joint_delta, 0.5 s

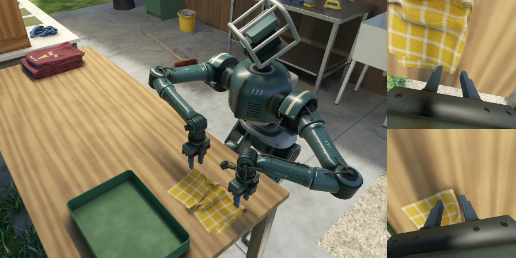R joints 99 14 -102 103 -85 79 -2, 388 7 52, 1 -1 -100, -100 0 -1, 39. L joints 74 63 -74 122 84 -95 -32, 379 257 50, 0 1 -100, -100 0 0, 40. Torso joints 299. Base. Camera 947 667 926, -50 -60 -62, -77 63 0

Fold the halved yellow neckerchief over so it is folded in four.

R507499464546438465519487 L474517490529454543503492 B500500500
